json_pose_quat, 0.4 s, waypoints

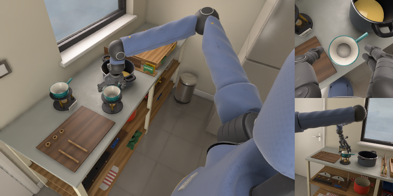R 800 -389 1049, 39 -17 -91, -43 -90 -1, 120, tips 0 -72 176, 15 70 178, -15 70 178. Base. Camera 178 181 1825, 36 -59 -72, -80 -59 8
{"arm": {"position": [0.800, -0.389, 1.049], "rotation": [0.041, 0.952, -0.218, 0.212], "gripper": 0.120, "thumb": [0.000, -0.072, 0.176], "index": [0.015, 0.070, 0.178], "middle": [-0.015, 0.070, 0.178]}, "base": [0.000, 0.000, 0.000]}

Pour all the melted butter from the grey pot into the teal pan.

{"arm": {"position": [0.822, -0.406, 1.055], "rotation": [0.050, 0.963, -0.191, 0.185], "gripper": 0.097, "thumb": [0.000, -0.060, 0.176], "index": [0.015, 0.058, 0.178], "middle": [-0.015, 0.059, 0.178]}}
